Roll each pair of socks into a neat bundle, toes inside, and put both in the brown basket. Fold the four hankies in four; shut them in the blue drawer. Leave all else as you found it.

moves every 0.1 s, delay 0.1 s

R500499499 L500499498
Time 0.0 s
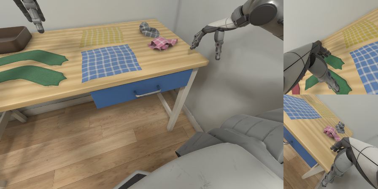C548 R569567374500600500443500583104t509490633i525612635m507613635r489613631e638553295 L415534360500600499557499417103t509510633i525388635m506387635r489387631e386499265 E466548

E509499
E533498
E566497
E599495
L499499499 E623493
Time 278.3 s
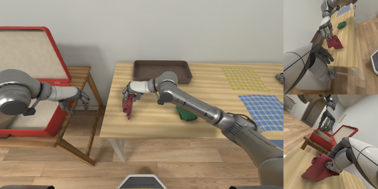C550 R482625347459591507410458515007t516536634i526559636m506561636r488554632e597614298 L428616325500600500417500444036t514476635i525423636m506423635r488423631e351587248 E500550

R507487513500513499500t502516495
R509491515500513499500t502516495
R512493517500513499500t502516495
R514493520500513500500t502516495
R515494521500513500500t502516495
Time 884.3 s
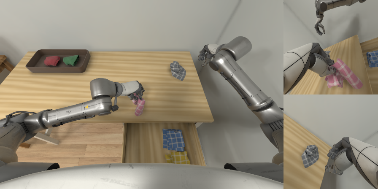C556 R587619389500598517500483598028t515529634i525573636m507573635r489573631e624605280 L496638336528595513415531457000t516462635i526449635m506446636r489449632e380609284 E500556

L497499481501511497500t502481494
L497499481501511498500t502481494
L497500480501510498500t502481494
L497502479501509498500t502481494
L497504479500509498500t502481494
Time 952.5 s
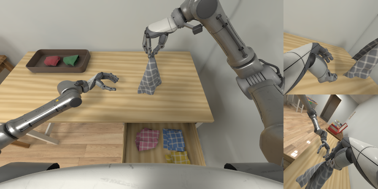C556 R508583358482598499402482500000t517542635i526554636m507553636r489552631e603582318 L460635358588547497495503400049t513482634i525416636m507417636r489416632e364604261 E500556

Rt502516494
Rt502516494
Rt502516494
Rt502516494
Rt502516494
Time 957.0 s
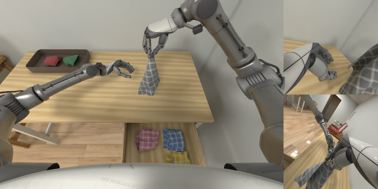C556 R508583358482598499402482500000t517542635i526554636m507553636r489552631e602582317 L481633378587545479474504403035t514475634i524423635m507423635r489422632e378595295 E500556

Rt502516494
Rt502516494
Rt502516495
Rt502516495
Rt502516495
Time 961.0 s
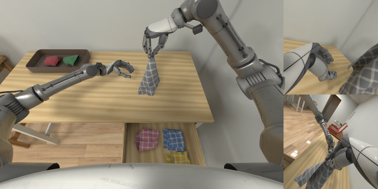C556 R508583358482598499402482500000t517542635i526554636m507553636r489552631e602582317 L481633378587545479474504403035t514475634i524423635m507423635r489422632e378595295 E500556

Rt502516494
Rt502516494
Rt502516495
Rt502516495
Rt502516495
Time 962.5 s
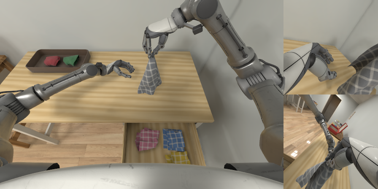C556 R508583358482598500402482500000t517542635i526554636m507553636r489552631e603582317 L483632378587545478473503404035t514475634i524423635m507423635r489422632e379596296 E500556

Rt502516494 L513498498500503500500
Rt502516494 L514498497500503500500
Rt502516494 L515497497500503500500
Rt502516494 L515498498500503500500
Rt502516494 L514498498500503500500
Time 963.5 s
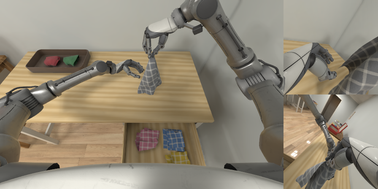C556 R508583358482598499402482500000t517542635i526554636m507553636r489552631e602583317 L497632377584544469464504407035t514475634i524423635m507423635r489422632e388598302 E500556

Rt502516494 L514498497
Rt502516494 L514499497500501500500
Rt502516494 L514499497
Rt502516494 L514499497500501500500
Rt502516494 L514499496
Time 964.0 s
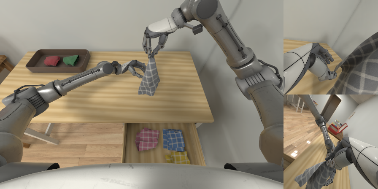C556 R508583358482598499402482500000t517542635i526554636m507553636r489552631e602583317 L505632376584544468462504407035t514475634i524423635m507423635r489422632e392598305 E500556

Rt502516494 L514499496500501499500
Rt502516494 L513498497
Rt502516495 L511499497
Rt502516495 L508499497
Rt502516495 L504499498
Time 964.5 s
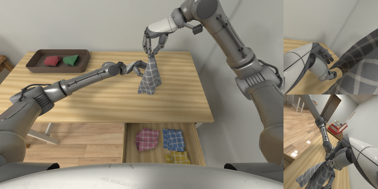C556 R508583358482598500402482500000t517542635i526554636m507553636r489552631e602583317 L511632375584543467461504408035t514475634i524423635m507423635r489422632e395599307 E500556

Rt502516494
Rt502516494 L500499498
Rt502516494
Rt502516494
Rt502516494
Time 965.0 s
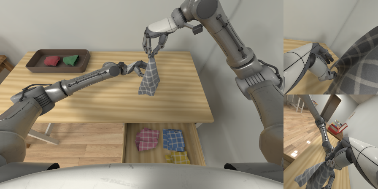C556 R508583358482598499402482500000t517542635i526554636m507553636r489552631e602583317 L511632374584543467461504408035t514475634i524423635m507423635r489422632e396599307 E500556

Rt502516494
Rt502516494
Rt502516495
Rt502516495
Rt502516495
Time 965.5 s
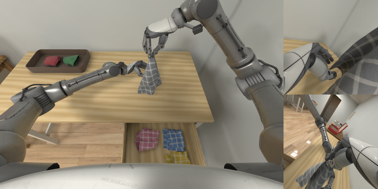C556 R508583358482598499402482500000t517542635i526554636m507553636r489552631e602583317 L511632374584543467461504408035t514475634i524423635m507423635r489422632e395599307 E500556

Rt502516494
Rt502516494
Rt502516494
Rt502516494
Rt502516494
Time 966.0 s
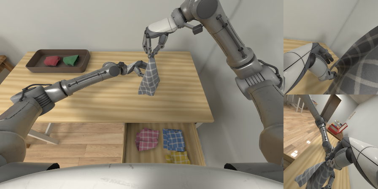C556 R508583358482598499402482500000t517542635i526554636m507553636r489552631e602583317 L511632374584543467461504408035t514475634i524423635m507423635r489422632e395599307 E500556

Rt502516494
Rt502516494
Rt502516495
Rt502516495
Rt502516495
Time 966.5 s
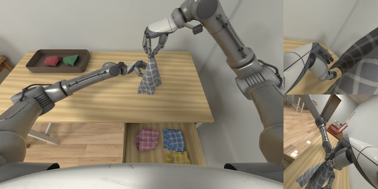C556 R508583358482598499402482500000t517542635i526554636m507553636r489552631e602583317 L511632374584543467461504408035t514475634i524423635m507423635r489422632e395599307 E500556

Rt502516494
Rt502516494
Rt502516494
Rt502516494
Rt502516494
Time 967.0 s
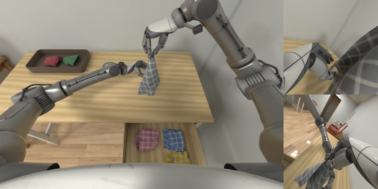C556 R508583358482598499402482500000t517542635i526554636m507553637r489552631e602583317 L511632374584543467461504408035t514475634i524423635m507423635r489422632e395599307 E500556

Rt502516494
Rt502516494
Rt502516495
Rt502516495
Rt502516495
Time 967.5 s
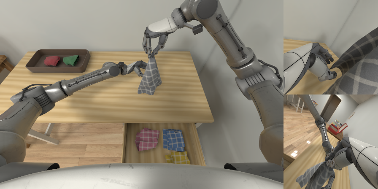C556 R508583358482598499402482500000t517542635i526554636m507553636r489552631e602583317 L511632374584543467461504408035t514475634i524423635m507423635r489422632e395599307 E500556

Rt502516494
Rt502516494
Rt502516494
Rt502516494
Rt502516494
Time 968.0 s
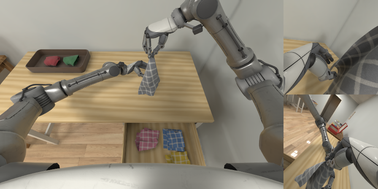C556 R508583358482598499402482500000t517542635i526554636m507553636r489552631e602583317 L511632374584543467461504408035t514475634i524423635m507423635r489422632e395599307 E500556

Rt502516494
Rt502516494
Rt502516495
Rt502516495
Rt502516495
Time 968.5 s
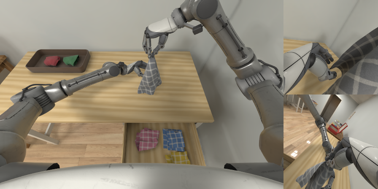C556 R508583358482598499402482500000t517542635i526554636m507553636r489552631e602583317 L511632374584543467461504408035t514475634i524423635m507423635r489422632e395599307 E500556

Rt502516494
Rt502516494
Rt502516494
Rt502516494
Rt502516494
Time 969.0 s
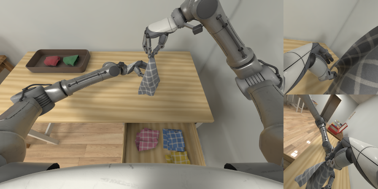C556 R508583358482598499402482500000t517542635i526554636m507553636r489552631e602583317 L511632374584543467461504408035t514475634i524423635m507423635r489422632e395599307 E500556

Rt502516494
Rt502516494
Rt502516495
Rt502516495
Rt502516495
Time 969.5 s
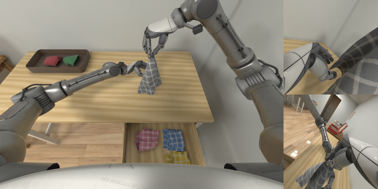C556 R508583358482598499402482500000t517542635i526554636m507553636r489552631e602583317 L511632374584543467461504408035t514475634i524423635m507423635r489422632e395599307 E500556

Rt502516494
Rt502516494
Rt502516494
Rt502516494
Rt502516494
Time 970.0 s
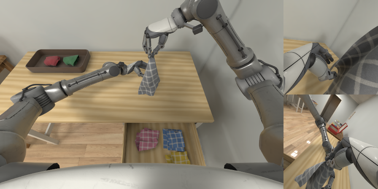C556 R508583358482598499402482500000t517542635i526554636m507553636r489552631e602583317 L511632374584543467461504408035t514475634i524423635m507423635r489422632e395599307 E500556

Rt502516494
Rt502516494
Rt502516495
Rt502516495
Rt502516495
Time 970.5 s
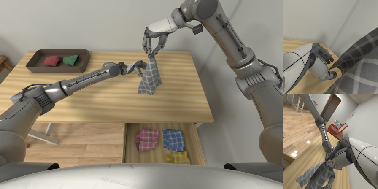C556 R508583358482598499402482500000t517542635i526554636m507553636r489552631e602583317 L511632374584543467461504408035t514475634i524423635m507423635r489422632e395599307 E500556

Rt502516494
Rt502516494
Rt502516494
Rt502516494
Rt502516494
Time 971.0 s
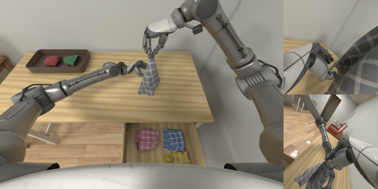C556 R508583358482598499402482500000t517542635i526554636m507553637r489552631e602583317 L511632374584543467461504408035t514475634i524423635m507423635r489422632e395599307 E500556

Rt502516494
Rt502516494
Rt502516495 Lt500498500i501501500m500502500r500503500
Rt502516495 L501498499t501495500i501504500m500505500r500506500
Rt502516495 Lt501495500m500505500
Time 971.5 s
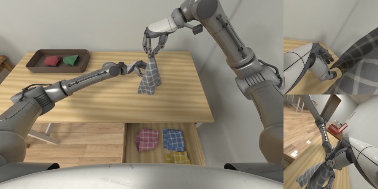C556 R508583358482598499402482500000t517542635i526554636m507553636r489552631e602583317 L511632375584543467461504408032t515473634i525425635m507425635r489425632e396599307 E500556

Rt502516494 L501499498t501495500i500504500m500505500r500506500
Rt502516494 L501499498t501496500i500504500m500505500r500506500
Rt502516494 L502499498499501499500t501496500i500504500m500505500r500506500
Rt502516494 Lt501496500i500504500m500505500r500506500
Rt502516494 L501498498500500500500t501496500i500504500m500505500r500506500
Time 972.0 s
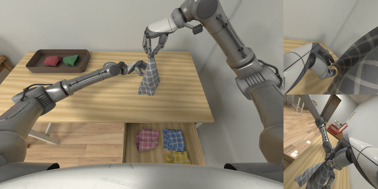C556 R508583358482598500402482500000t517542635i526554636m507553636r489552631e602583317 L512632374584542466461503408018t516466634i525431635m507433636r489434632e396600307 E500556

Rt502516494 Lt501496500i500504500m500506500r500506499
Rt502516494 Lt501496500i500504500m500506500r500506499
Rt502516495 Lt501496500i500504500m500506500r500506500
Rt502516495 Lt501496500i500504500m500506499
Rt502516495 Lt501496500i500504500r500503500
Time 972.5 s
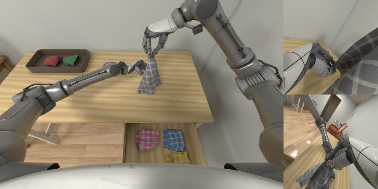C556 R508583358482598500402482500000t517542635i526554636m507553636r489552631e602583317 L512631374584542466461503408004t517460634i525437635m507442635r489443632e396599307 E500556

Rt502516494 L501499499t501496500i500504500m500503500
Rt502516494 Lt501496500i500504500m500504500r500504500
Rt502516494 Lt501496500i500505500m500505500r500504500
Rt502516494 Lt501494500i499505500
Rt502516494 Li499506499
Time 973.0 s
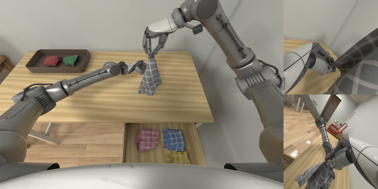C556 R508583358482598499402482500000t517542635i526554636m507553637r489552631e602583317 L512631375584542466461503408000t517459635i526441636m507446636r489448632e396600307 E500556

Rt502516494 Lt501497499i499507499
Rt502516494 Lt501491497i499505498m499504498
Rt502516495 Lt502485495i498507497m499506497
Rt502516495 Lt503479493i498509496m499507496
Rt502516495 Lt503479493
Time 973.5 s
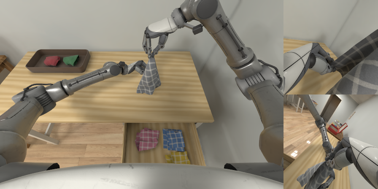C556 R508583358482598499402482500000t517542635i526554636m507553637r489552631e602583317 L512631374584542466461503408000t517458636i525444636m507446636r489449631e396600307 E500556

Rt502516494 Lt502480493
Rt502516494 Lt502480493
Rt502516494 Lt502480493
Rt502516494 Lt502480493
Rt502516494 Lt502480493
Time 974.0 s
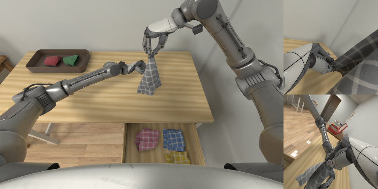C556 R508583358482598499402482500000t517542635i526554636m507553637r489552631e602583317 L512631374584542466461503408000t517457635i526444636m507446636r489449631e396600307 E500556

Rt502516494 Lt502480493
Rt502516494 Lt502481493
Rt502516495 Lt502481493
Rt502516495 Lt502481493
Rt502516495 Lt502481493
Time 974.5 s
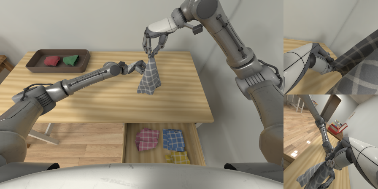C556 R508583358482598499402482500000t517542635i526554636m507553637r489552631e602583317 L512631374584542466461503408000t517457635i526444636m507446636r489449631e396600307 E500556

Rt502516494 Lt502481493
Rt502516494 Lt502481493
Rt502516494 Lt502481493
Rt502516494 Lt502481493
Rt502516494 Lt502481493
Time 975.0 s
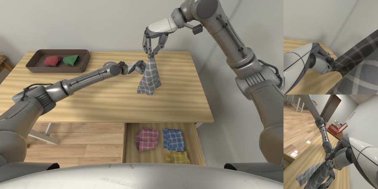C556 R508583358482598499402482500000t517542635i526554636m507553637r489552631e602583317 L512631374584542466461503408000t517457635i526444636m507446636r489449631e396600307 E500556

Rt502516494 Lt502481494
Rt502516494 Lt502481494
Rt502516495 Lt502481493
Rt502516495 Lt502481493
R501499499t502516495 L499499498t502481493
R502500499501499500500t502516494 L496499498501499502500t502481493
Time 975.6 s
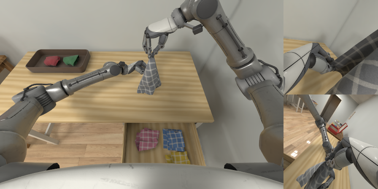C556 R508583358482598499402482500000t517542635i526554636m507553637r489552631e602583317 L512631374584542466461503408000t517457635i526444636m507446636r489449631e396600307 E500556

R503501500t502516494 L493498498501498503500t502481493
R504502501500498500500t502516494 L488497498502498505500t502481493e490489502
R505503501500497500500t502516494 L486496498502497506500t502481493
R505503502500497500500t502516494 L484496498503497507500t502481493
R505504502500497499500t502516494 L485496498503497507500t502481493
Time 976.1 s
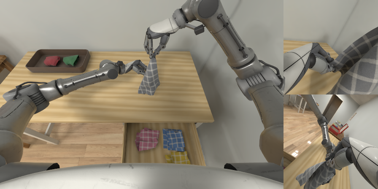C556 R510584359482598499402482496000t517542635i526554636m507553636r489552631e603583317 L506631374581550471464503407000t517457635i526444636m507446636r489449631e390596306 E500556

R506504502500497499500t502516494 L485496498503496507500t502481493
R506504502500497500500t502516495 L485495498503496507500t502481493
R506504502500497500500t502516495 L486495497503497508500t502481493
R506505503t502516495 L487494498502497508500t502481493
R506505503501498499500t502516494 L487494498502497508500t502481493
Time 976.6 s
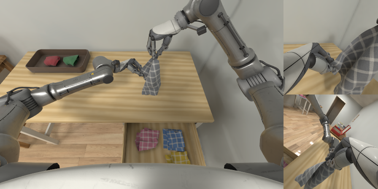C556 R514587361483598498402483491000t517542635i526554636m507553637r489552631e603584316 L498629374575563479470503405000t517457635i526444636m507446636r489449631e385597301 E500556

R506505503501497499500t502516494 L487494498502498508500t502481493
R506505503t502516494 L487493498502498508500t502481493
R506505503500498500500t502516494 L488492498502497507500t502481493
R506505503500498500500t502516494 L489491498502497508500t502481494
R505506503500498499500t502516494 L489491498502497508500t502481494
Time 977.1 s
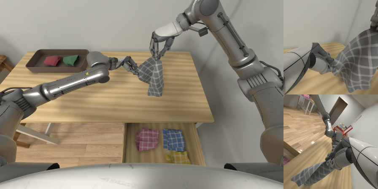C556 R517590363483599498402483486000t517542635i526554636m507553637r489552631e604584316 L490626374566574485475503403000t517457635i526444636m507446636r489449631e382595300 E500556

R505506503500498499500t502516494 L489491498503498508500t502481493
R504506503500497499500t502516495 L489491498502498508500t502481493
R504506503t502516495 L490490498502497508500t502481493
R504506503501498500500t502516494 L491490498502497508500t502481493
R504506502501498500500t502516494 L492490498502498508500t502481493
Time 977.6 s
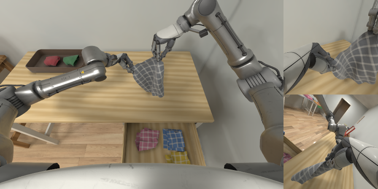C556 R519594366485599497403484483000t517542635i526554636m507553637r489552631e604585316 L484622374554584492480503402000t517457636i526444636m507446636r489449631e379590300 E500556

R503506502500498499500t502516494 L492489498502498508500t502481493
R502507502t502516494 L491489498501498509500t502481493
R502507503500498500500t502516494 L491488498501498509500t502481493
R503507503t502516494 L493488497501499508500t502481493
R502507502501498499500t502516495 L494488497502499508500t502481493e500483509
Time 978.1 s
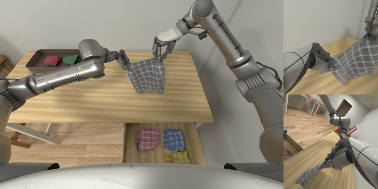C556 R521598368485599497403485479000t517542635i526554636m507553636r489552631e603585316 L478617374541591496483503401000t517457636i526444636m507446636r489449631e378584303 E500556

R502507501t502516495 L494489497502498509500t502481493e501484509
R502506501500498500500t502516495 L494489497501498509500t502481493
R502507502500498500500t502516494 L495490497501498508500t502481493
R502507502t502516494 L496490497502498508500t502481493
R502507501500499499500t502516494 L497491496502498509500t502481493
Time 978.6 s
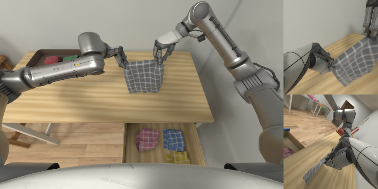C556 R522603369486599497404486476000t517542635i526554636m507553637r489552631e602587316 L474612373526597500486504401000t517457635i526444636m507446636r489449631e378577307 E500556

R501507500t502516494 L498492495501498509500t502481493
R501507501501499499500t502516494 L498492494502498508500t502481493
R502507501501499499500t502516494 L498493494502498508500t502481493
R501505500t502516494 L499495495501499507500t502481493
R501504500500500499500t502516494 L499496496501499505500t502481493
